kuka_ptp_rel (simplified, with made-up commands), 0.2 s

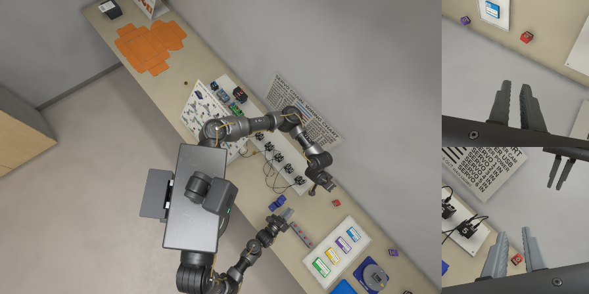R joints 20 19 -62 86 10 6 -31, 538 31 1004, 65 76 1, 38 -33 86, 20. L joints 77 28 -82 89 -57 -44 -3, 704 167 1120, 68 -7 -73, -48 70 -52, 14. Torso joints 929. Base. Camera 87 -95 2284, 2 33 -94, 99 11 6

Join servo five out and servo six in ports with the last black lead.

R: PTP_REL {A1 0.00, A2 0.18, A3 0.05, A4 0.32, A5 -0.06, A6 -0.18, A7 0.05}
R: GRIP(59.8)
L: PTP_REL {A1 1.25, A2 0.32, A3 -1.70, A4 0.63, A5 0.17, A6 1.75, A7 -6.74}
L: GRIP(53.8)
